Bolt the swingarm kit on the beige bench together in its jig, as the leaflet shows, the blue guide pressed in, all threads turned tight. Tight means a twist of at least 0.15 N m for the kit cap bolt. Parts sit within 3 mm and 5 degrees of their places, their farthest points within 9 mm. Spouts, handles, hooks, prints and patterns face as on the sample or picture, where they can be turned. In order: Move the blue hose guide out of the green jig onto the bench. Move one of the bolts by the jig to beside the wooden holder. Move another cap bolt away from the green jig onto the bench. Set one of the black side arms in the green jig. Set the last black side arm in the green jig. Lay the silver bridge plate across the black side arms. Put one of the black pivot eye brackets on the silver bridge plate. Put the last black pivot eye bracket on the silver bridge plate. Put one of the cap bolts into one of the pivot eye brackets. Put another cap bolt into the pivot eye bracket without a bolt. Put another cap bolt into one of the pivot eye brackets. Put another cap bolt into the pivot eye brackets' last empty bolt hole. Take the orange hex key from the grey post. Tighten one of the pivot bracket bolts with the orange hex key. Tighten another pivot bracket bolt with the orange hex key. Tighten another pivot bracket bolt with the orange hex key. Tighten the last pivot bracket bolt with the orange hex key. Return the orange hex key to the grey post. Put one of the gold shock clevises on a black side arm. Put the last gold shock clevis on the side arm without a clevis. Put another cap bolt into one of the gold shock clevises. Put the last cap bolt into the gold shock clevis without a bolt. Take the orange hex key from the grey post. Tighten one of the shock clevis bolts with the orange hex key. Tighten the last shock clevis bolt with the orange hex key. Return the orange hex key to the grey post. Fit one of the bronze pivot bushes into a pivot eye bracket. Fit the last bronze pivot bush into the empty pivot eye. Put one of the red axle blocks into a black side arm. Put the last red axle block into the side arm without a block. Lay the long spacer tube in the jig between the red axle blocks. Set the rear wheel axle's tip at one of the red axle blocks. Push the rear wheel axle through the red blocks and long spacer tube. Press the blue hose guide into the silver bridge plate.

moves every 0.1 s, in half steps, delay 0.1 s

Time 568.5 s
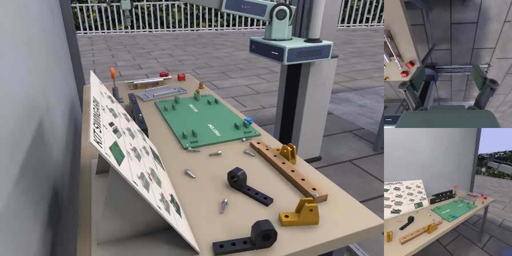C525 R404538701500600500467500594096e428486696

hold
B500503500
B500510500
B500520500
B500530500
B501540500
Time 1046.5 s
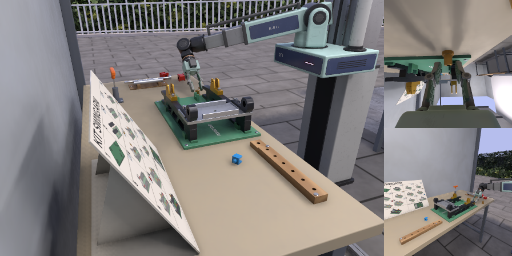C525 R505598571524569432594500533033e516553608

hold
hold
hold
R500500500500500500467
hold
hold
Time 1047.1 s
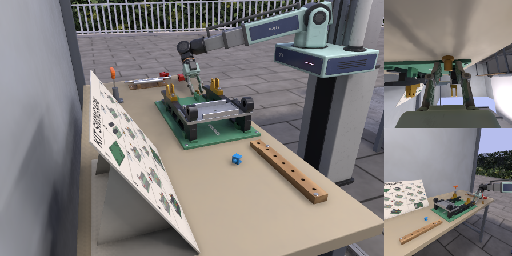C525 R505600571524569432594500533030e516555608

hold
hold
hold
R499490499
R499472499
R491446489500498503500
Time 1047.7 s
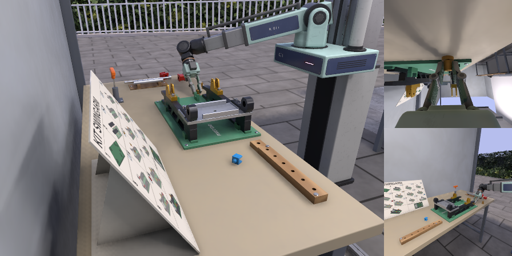C525 R505600571524569432594500533018e516555608

R483422475502496510500
R478410451502492518500
R481410431503488528500
R488420415503484534500
R495434408505480538500
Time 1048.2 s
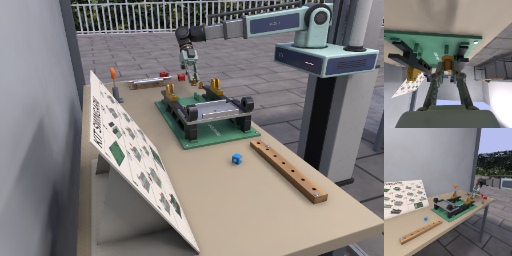C525 R501583563519573435592511538018e515540601

R499446407505480541500
R502456407505480541500
R505464409506480540500
R508468409507478538500
R508472409509478540500
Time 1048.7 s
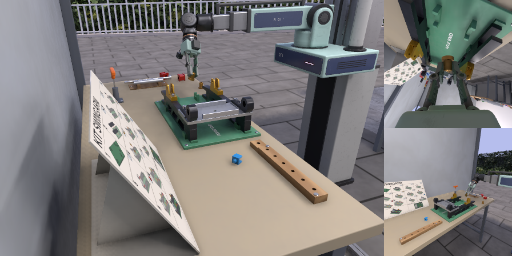C525 R501572543506580441578534553018e522527582

R509476408510478538500
R509478408510478538500
R509480408512478537500
R511482409513478538500
R512484408514478537500
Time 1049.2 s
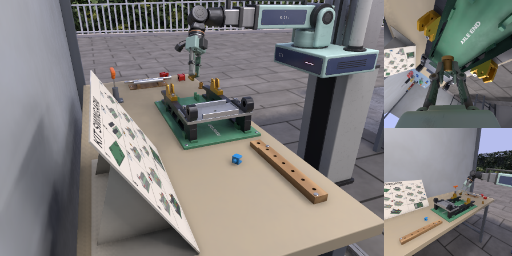C525 R503567523491585448556548568018e530521562

R512486408514476537500
R512488405516476535500
R512490405516476535500
R513492404517478534500
R513492404517478534500
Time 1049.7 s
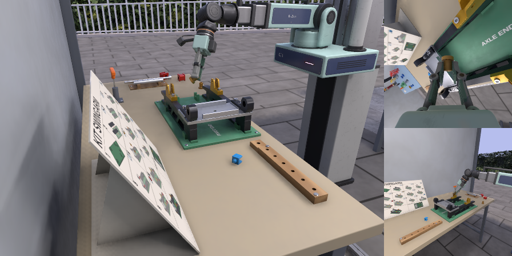C525 R505565502477586456529550582018e539517542

R513494404520476534500
R512494402520476534500
R513496401521476532500
R513498398521478532500
R515500397523478531500
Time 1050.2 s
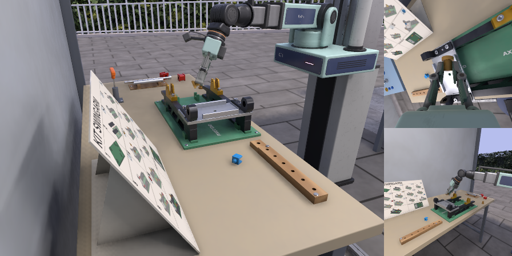C525 R508563481462585464503540592018e547517520

R513502395524478532500
R512504391526476531500
R512508385526478531500
R512510380526478528500
R510514375524480527500
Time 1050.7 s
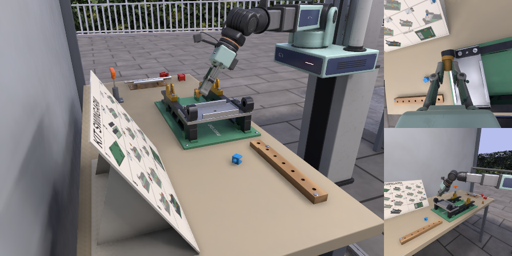C525 R510564457448581472480520596018e554519495

R507520375524482524500
R499530376520486520500
R488542381513490513500
R482564404507494507500
R483592444
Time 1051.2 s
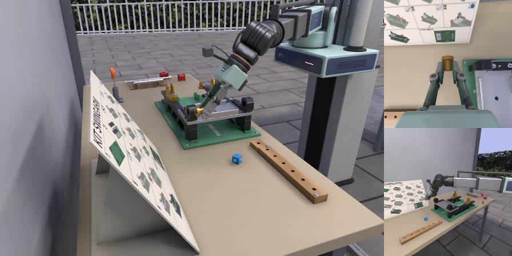C525 R510571430439576478467501595018e558526466

R490612476
R496620496
R500610500
R500590500
R500566500
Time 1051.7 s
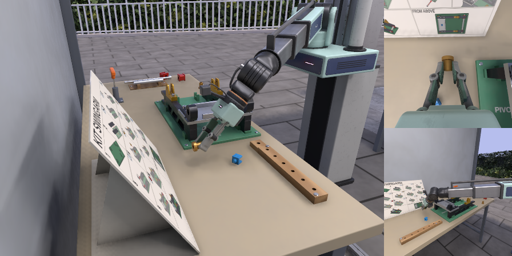C525 R508594425438576478467500594018e555546459

R500546500
R501532501
hold
hold
hold
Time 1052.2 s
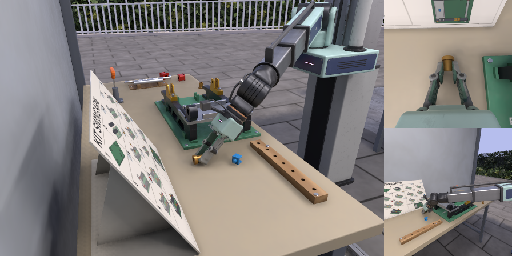C525 R508603425439576478467500594018e555555459

R500500500500500500523
hold
hold
hold
hold
hold
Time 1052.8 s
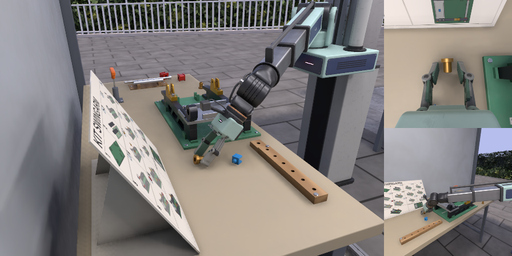C525 R508603425438576478467500594041e555555459

R500498500
R506482503
R510464504500500497500
R507454504504500487500
R497456500508500474500
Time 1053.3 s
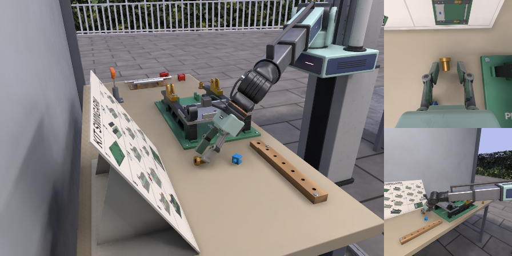C525 R509599426439576478467500594041e556553459

R486466494514500463500
R479474490517500457500
R474480489518500456500
R472484489515500456500
R472488489515500459500
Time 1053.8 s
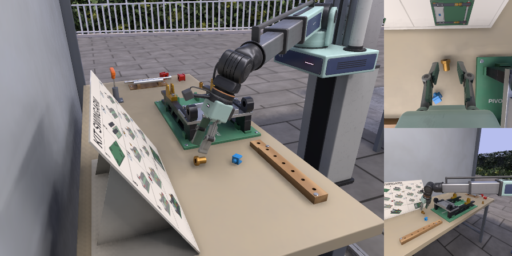C525 R505592424463592487467500594041e543539453

R470494490514500463500
R477508492510500473500
R483520494
R491520497
hold
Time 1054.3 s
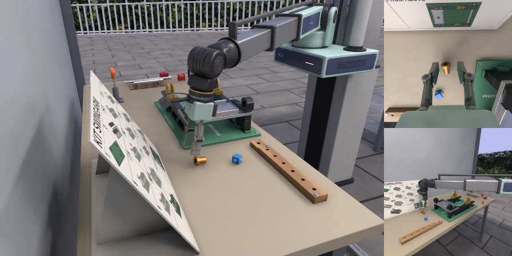C525 R500593423483598494467500594041e525535446

hold
hold
R504506496500494500500
R507514493500490500500
R508526491500486500500
R507536493500488500500
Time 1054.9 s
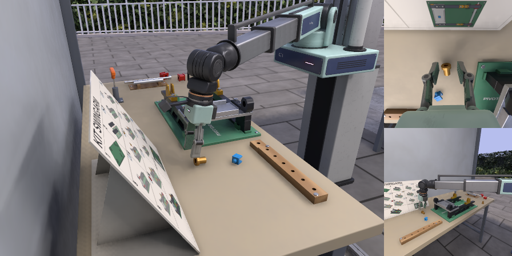C525 R500595422483598493464500593041e525537446

R506538494
R503532497
R501520499
hold
hold
